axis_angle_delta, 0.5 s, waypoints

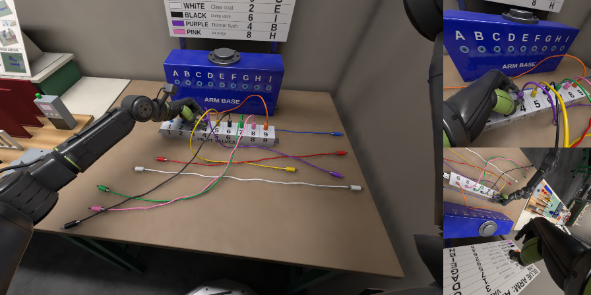R 633 -162 475, 80 -2 -60, -39 75 -54, 15, tips 15 26 124, 15 68 125, 6 44 74, -10 40 66, -21 39 60. L 612 -25 57, -15 -68 -72, -97 25 -3, 0, tips 17 -37 123, 17 -59 126, 6 -45 63, -10 -43 56, -22 -42 51. Base. Head -8 49. Camera 101 -12 505, 65 -9 -75, -14 -99 0

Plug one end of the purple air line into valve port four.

right position: 0.2 0.0 -0.1; rotation: -0.89 0.46 -0.05 0.1; gripper: 1.4; thumb: 0.0 0.0 0.0; index: 0.0 -0.1 0.0; middle: 0.0 0.0 0.0; ring: 0.0 0.0 0.0; little: 0.0 0.0 0.0
left position: 0.4 -0.1 0.9; rotation: 0.69 0.69 -0.23 1.6; thumb: 0.1 -2.3 -1.0; index: 0.5 2.8 -1.4; middle: 0.0 0.0 0.0; ring: 0.0 0.0 0.0; little: 0.1 0.1 0.0
base: 0.0 0.0 0.0
